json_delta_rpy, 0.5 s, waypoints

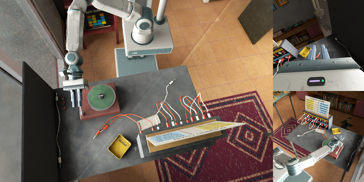R 598 -409 205, 95 -2 -31, -10 -96 -26, 19. Camera 882 -194 1020, -37 9 -93, 12 99 5

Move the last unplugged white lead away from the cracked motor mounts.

{"arm": {"position": {"x": -160.6, "y": -109.2, "z": -42.2}, "rotation": {"roll": -10.4, "pitch": 24.0, "yaw": -0.4}}}
